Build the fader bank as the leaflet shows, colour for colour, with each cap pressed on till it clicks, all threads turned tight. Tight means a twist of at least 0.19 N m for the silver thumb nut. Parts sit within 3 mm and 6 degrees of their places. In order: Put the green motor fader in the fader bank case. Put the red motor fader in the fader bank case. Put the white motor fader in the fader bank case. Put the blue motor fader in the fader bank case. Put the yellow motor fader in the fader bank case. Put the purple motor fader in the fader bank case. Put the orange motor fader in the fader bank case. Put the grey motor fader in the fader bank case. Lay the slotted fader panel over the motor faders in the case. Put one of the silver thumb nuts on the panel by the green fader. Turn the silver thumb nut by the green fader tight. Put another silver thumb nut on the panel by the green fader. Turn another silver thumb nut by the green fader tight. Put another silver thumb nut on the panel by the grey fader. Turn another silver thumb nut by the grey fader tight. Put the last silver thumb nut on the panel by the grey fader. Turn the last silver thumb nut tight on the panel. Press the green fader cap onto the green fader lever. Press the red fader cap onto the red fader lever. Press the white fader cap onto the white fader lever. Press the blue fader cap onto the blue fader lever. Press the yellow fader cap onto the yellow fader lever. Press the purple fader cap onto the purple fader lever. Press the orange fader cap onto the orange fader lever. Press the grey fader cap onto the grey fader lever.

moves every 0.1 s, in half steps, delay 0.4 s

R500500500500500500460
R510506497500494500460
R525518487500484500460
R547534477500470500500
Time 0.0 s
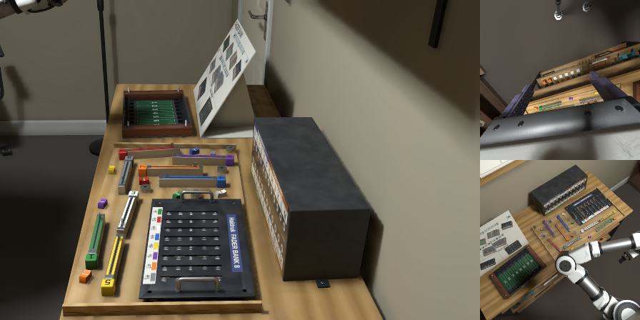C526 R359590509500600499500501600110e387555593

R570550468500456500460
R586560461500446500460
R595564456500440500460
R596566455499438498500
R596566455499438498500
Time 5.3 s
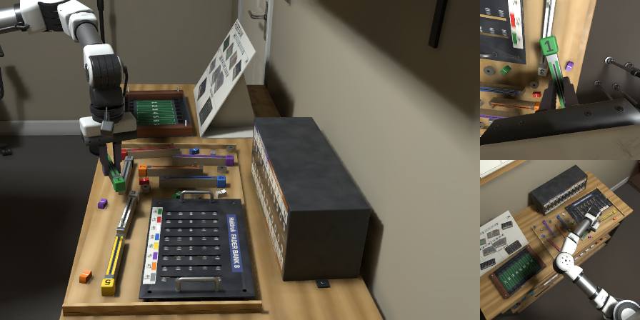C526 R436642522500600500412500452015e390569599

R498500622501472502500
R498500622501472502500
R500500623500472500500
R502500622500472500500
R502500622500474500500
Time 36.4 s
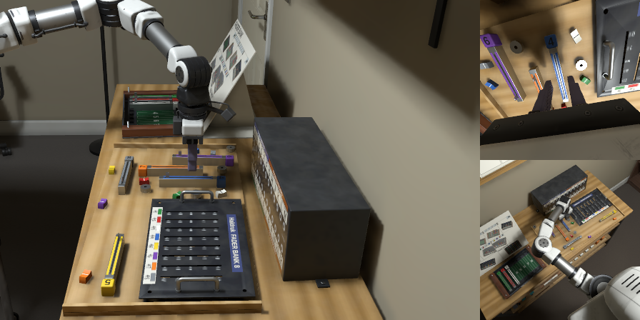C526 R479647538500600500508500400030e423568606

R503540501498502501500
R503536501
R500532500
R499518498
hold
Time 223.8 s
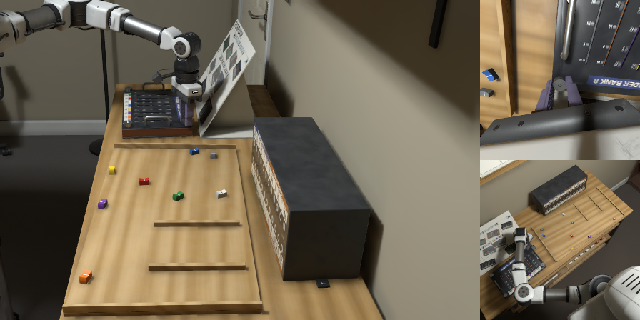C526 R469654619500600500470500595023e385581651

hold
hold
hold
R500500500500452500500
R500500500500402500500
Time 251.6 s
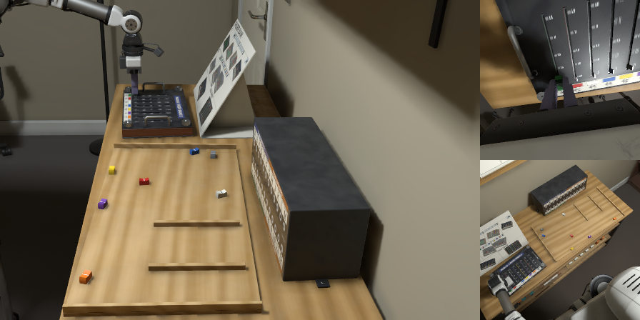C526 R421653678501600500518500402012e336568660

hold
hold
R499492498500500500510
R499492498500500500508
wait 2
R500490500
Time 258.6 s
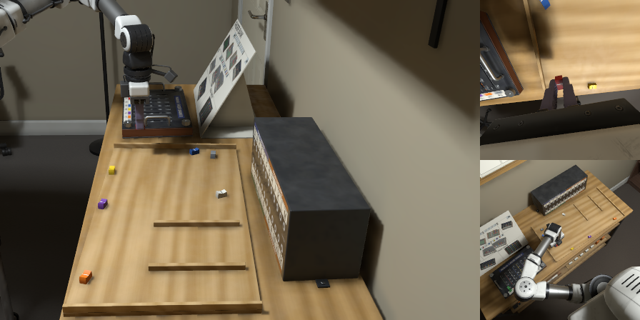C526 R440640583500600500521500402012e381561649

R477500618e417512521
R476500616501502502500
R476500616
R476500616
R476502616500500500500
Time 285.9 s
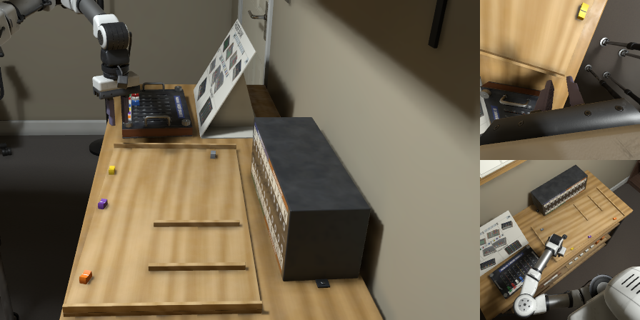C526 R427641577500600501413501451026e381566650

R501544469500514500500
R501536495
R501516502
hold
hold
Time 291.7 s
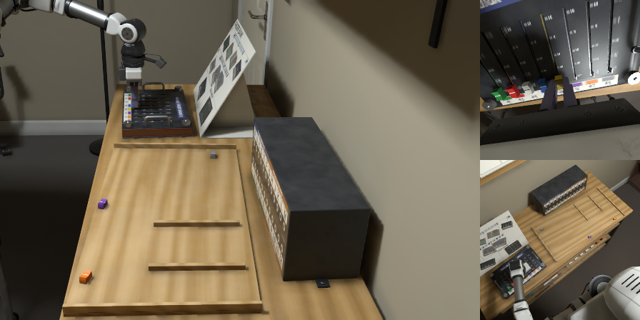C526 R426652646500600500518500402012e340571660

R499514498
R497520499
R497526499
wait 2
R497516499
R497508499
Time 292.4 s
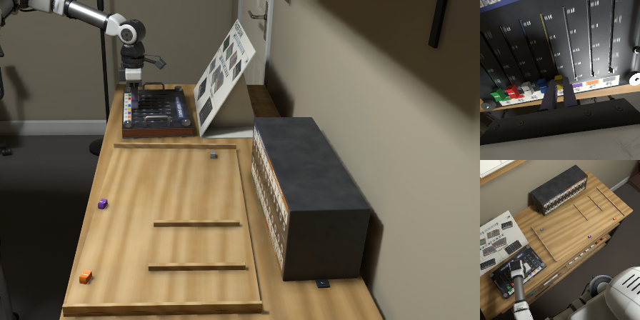C526 R426653646501600501518500402012e340571661

R499500498
R499494498
R499492498
hold
hold
R499492498500500500510
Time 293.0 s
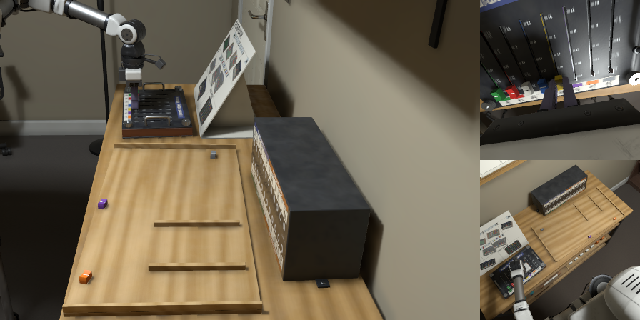C526 R426653646500600500518500402012e340571660

R499492498500500500508
hold
hold
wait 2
R501490502
R500470500
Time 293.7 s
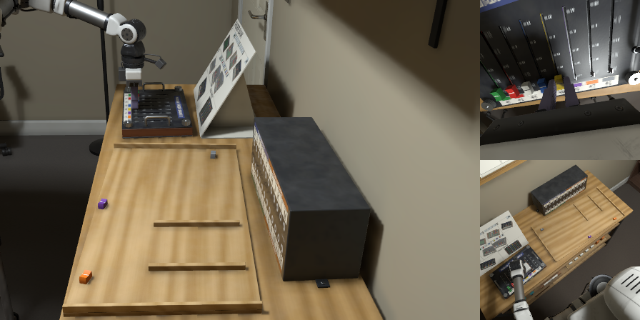C526 R426652646500600500518500402020e339570660

R500456484500506500506
R502450452500520500500e502482496
R503462419500534500500
R504482396498544501500
R504496384498548501500
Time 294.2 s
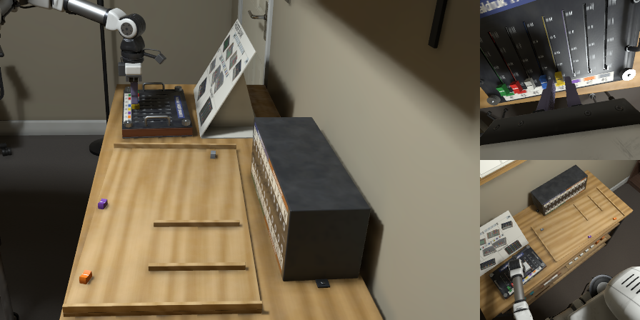C526 R426646645500600500516500401020e339567660

R504500381500548500500
R506500380500548500500
R505500379498550501500
R503502380498550501500
R504502381499548498500
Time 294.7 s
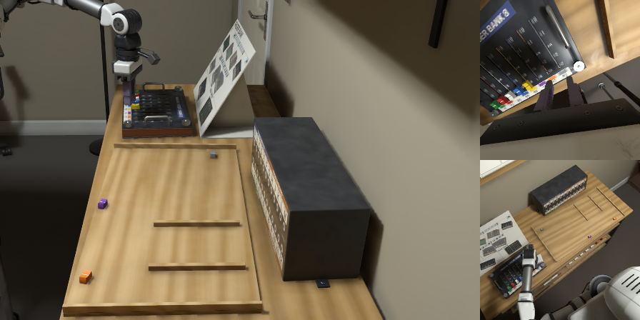C526 R427641617500600500476500403026e349565659

R504500381499548498500
R504498381498550501500
R504500381498550501500
R506500380500548500500
R506500380500548500500
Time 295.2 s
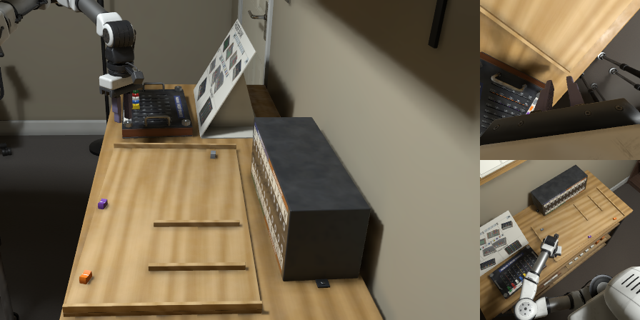C526 R428641584501600500435501424026e373565654

R504500381498550501500
R504500381497550499500
R504500381499548498500
R504500381500548500500
R503500380500548500500
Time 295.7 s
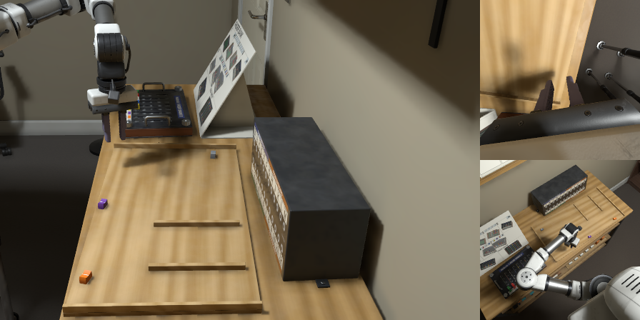C526 R430641551500600500407500462026e402566636

R503508391497544499500
R503524410497538499500e543530419
R503536442500526500500
R502542476
R500534496
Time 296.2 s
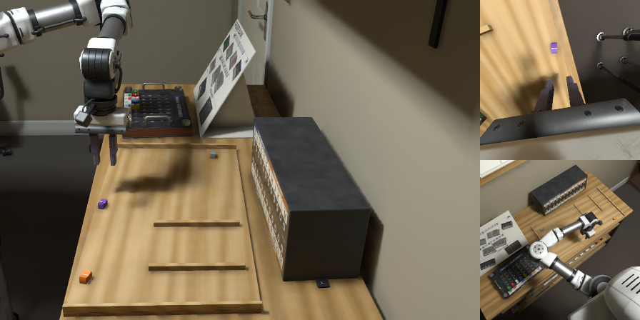C526 R431642519500600500400500507026e422569608

R500516500
hold
hold
R501512502
R500526500
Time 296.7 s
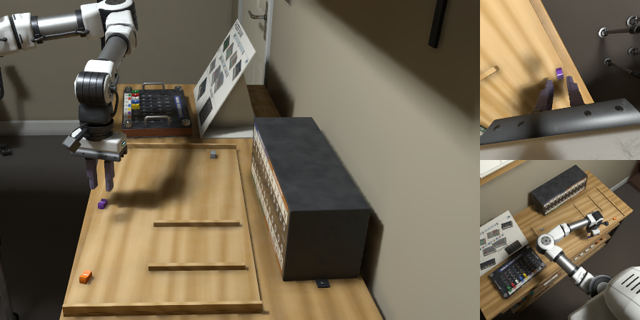C526 R431650511500600500402500518026e426575600

R500532500
R500532500
R500530500
R500526500
R500516500
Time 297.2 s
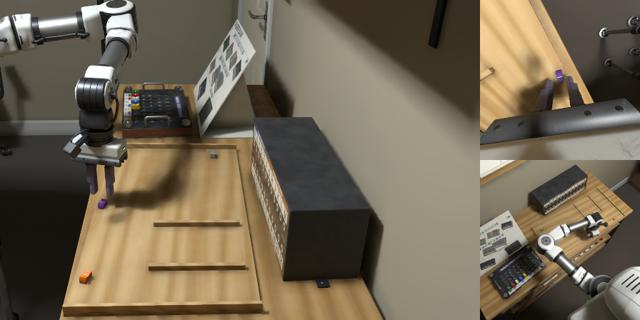C526 R431655511500600500402500518026e427577600

hold
hold
R500500500500500500474
hold
hold
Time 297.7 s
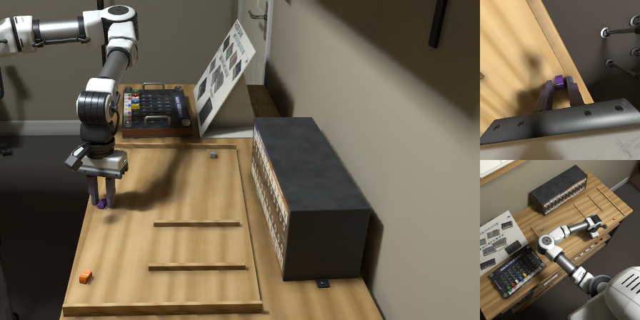C526 R431660511500600500402500518026e427580599

hold
hold
hold
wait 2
R500476500
R501450502
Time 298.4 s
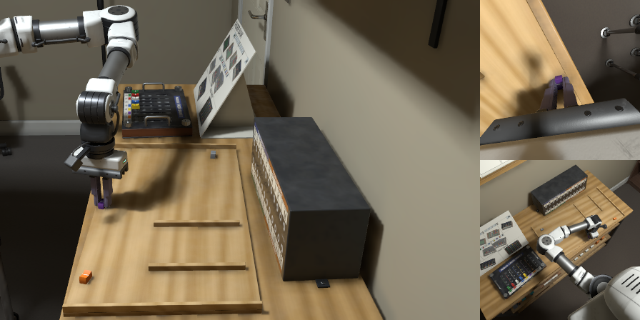C526 R431660511500600500402500518012e427580599

R500420512500496500500
R499406526500488500500
R499430566500472500500
R496468604500454500500
R497490625500446500500
R497498625501446502500e424494612
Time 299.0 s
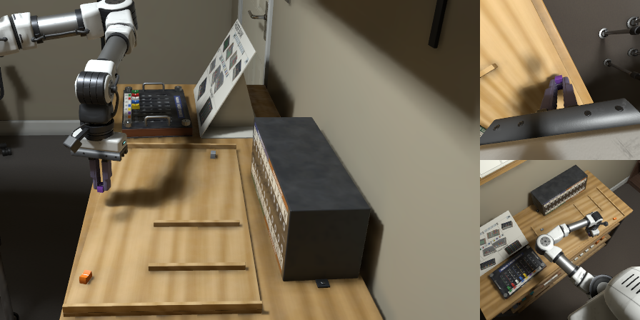C526 R431644514501600500401501514012e425571604

R497500625501446502500
R497502625501444502500
R495502626500444500500
R496500628500446500500
R498500627501446502500
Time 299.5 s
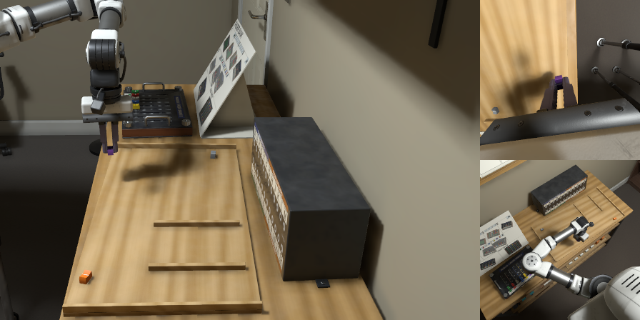C526 R430640546500600500406500467012e405567632

R497500625501446502500
R497500625502446499500
R497500625502444499500
R497500625501444502500
R497502625501446502500e416504519
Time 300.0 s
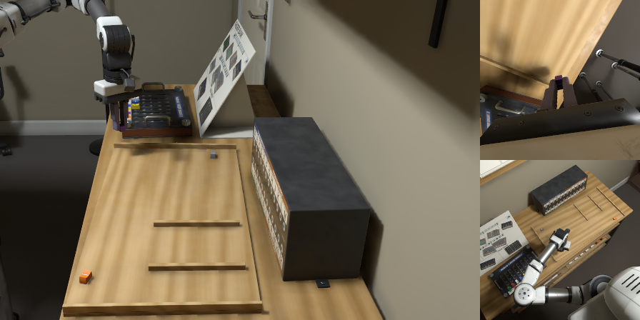C526 R429640581500600499435499424012e376565652

R497502625500446500500
R498500622502446499500
R497500618503448501500
R498502608501454502500
R499516573500470500500
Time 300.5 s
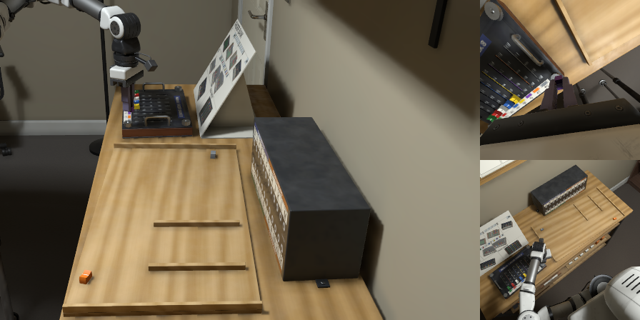C526 R429640615500600499482499402012e350565659

R500526535502486499500
R500520512502494499500
hold
hold
hold
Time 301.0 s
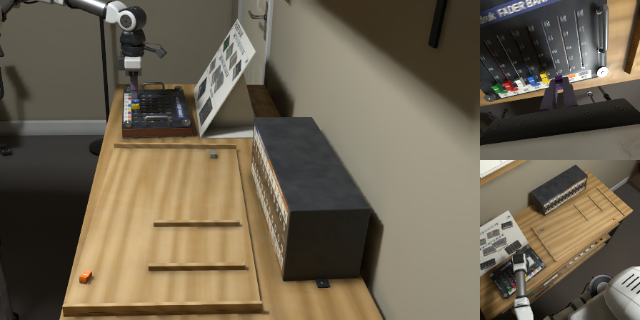C526 R428643638500600500517499401012e342566660

R499516498
R499532498500502500500
R500534500
R500526500
R500518500
R500512500
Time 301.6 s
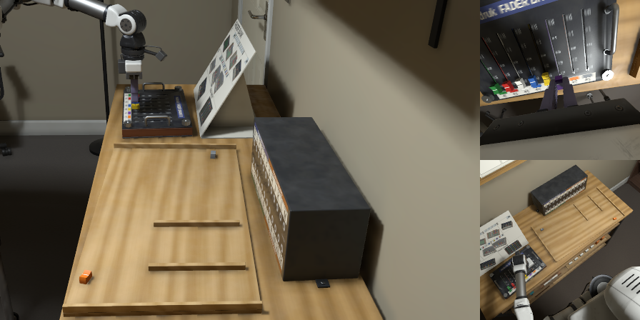C526 R428647638500600500518500402012e342568660

R500508500
hold
hold
hold
R500506500
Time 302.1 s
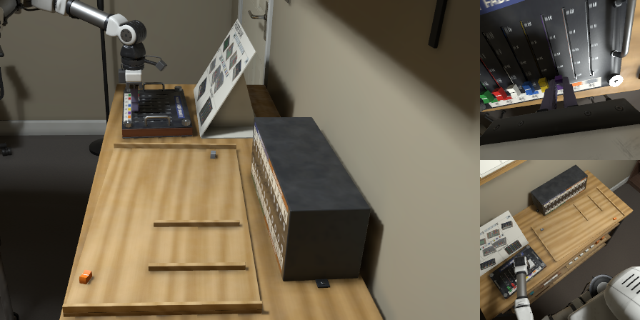C526 R428652639500600500517500401012e343571661

R499514498
R497520499
R497526499
hold
hold
R497516499
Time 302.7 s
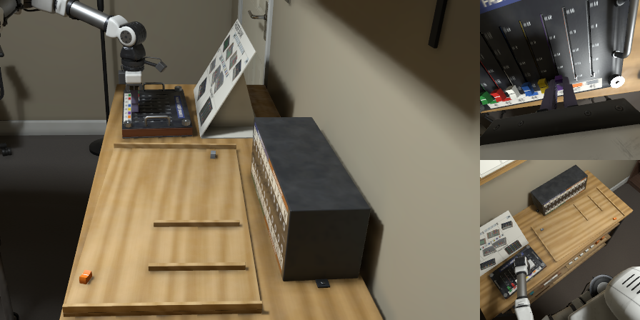C526 R428653638501600500517500401012e343571661

R497508499
R497500499
R497494499
R499492498
hold
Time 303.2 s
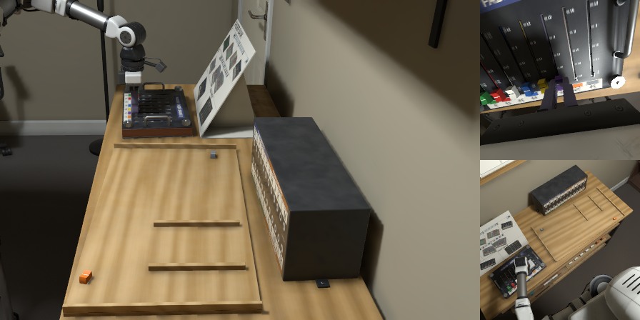C526 R428653638501600500517500401012e343571661

hold
R497492499500500500510
R497492499500500500508
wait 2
R500490500
R500470500
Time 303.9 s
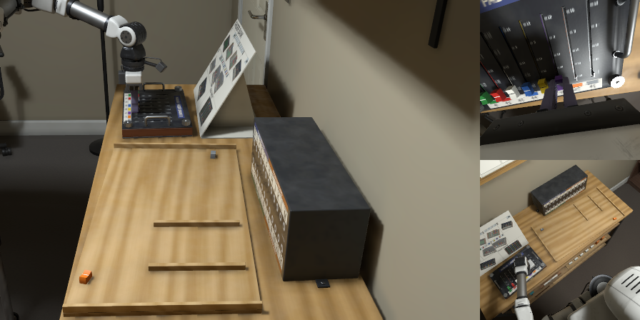C526 R428653638500600500517500401013e342570660

R500454481500506500506
R505450449500516500500
R506462415500524500500
R506484392500532500500e544492495
R504498381500536500500e560502495
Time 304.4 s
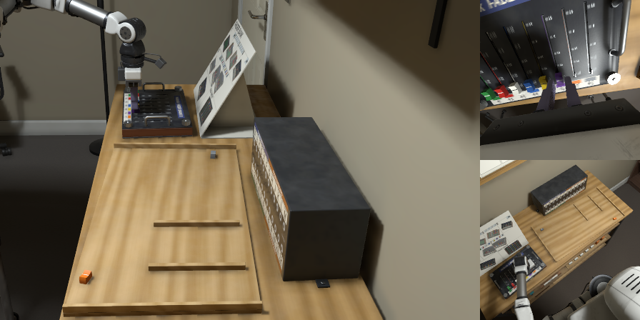C526 R427647638501600500517500401020e342567660

R506500380498536501500
R508500379498536501500
R505500379500536500500
R505500379500536500500
R506500380500536500500
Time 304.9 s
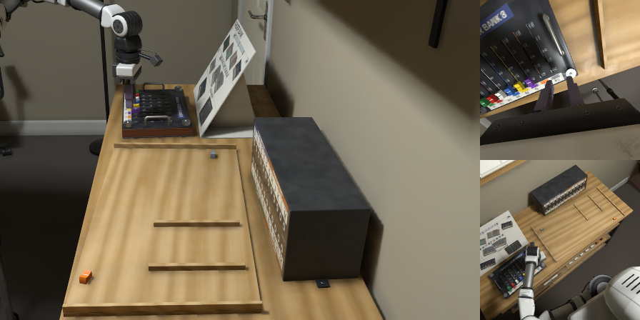C526 R429641612501600500489500401026e355564658

R506500380500534500500
R508500379498536501500
R507500378498536501500
R505500379500536500500
R506500380499536498500
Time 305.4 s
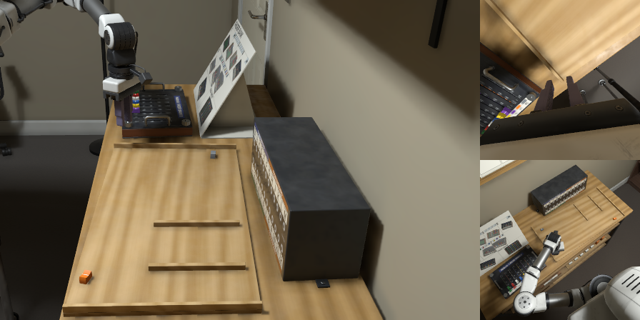C526 R430641578500600501456501410026e382563649

R508500379497536499500
R508500379498536501500
R505500379500536500500
R505500379499536498500e565520397
R505498379499536498500e555520393
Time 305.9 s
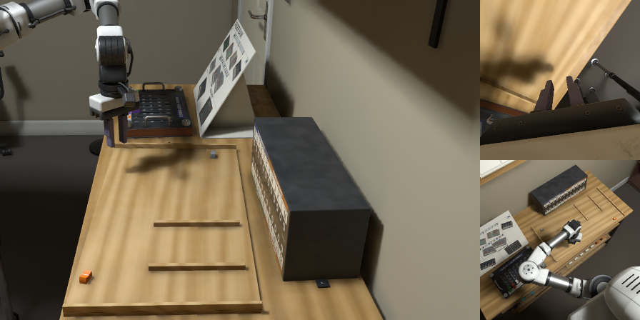C526 R432641545500600500429500430026e409565628

R508498379498536501500
R508500379498536501500
R505500379499536498500
R505500379499536498500
R508500379499534498500
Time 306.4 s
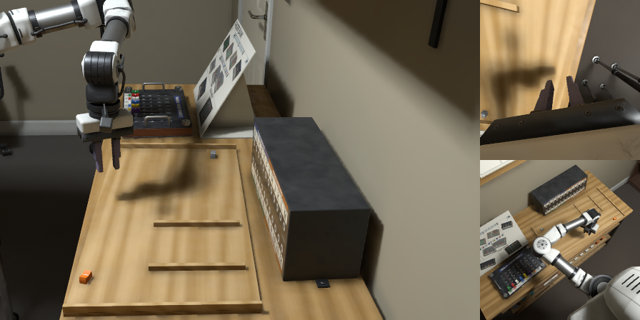C526 R434641512500600500409500458026e426569598

R508500379499534498500
R508500379499536498500
R508500379497536499500
R507508389498534501500
R506522408499528498500
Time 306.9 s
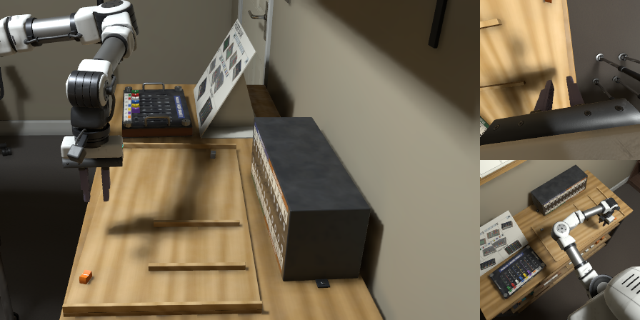C526 R435641478500600500400500491026e431573565

R506536439499518498500
R504544472499508498500
R504536495
hold
R503502501
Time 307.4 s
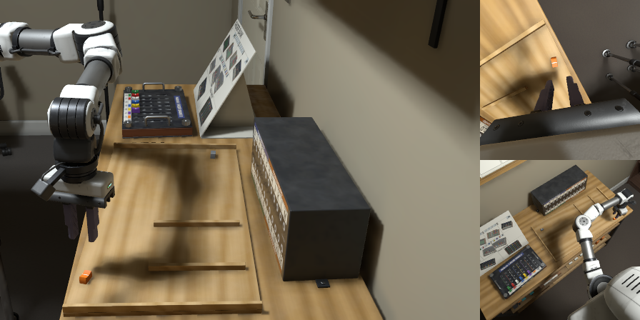C526 R436644449500600501402500521026e425579538

hold
hold
R502512499
R504526500
R503534501
